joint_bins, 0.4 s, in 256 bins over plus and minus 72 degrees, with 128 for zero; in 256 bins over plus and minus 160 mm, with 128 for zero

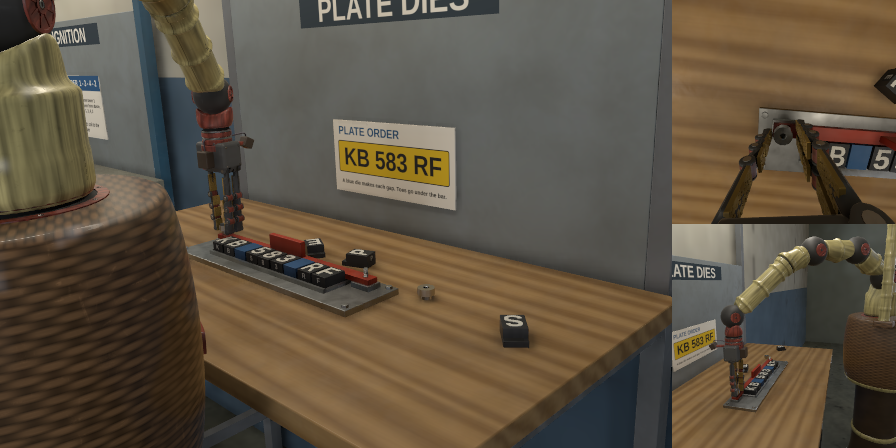R joints -63 60 23 47 0 49 -145, 378 685 60, -1 -1 -100, 48 -88 0, 39. Torso joints 415. Base. Camera 102 -738 440, 34 90 -27, 93 -37 -6

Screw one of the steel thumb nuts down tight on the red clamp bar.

128 128 128 128 128 128 107 37 128 128 128 128
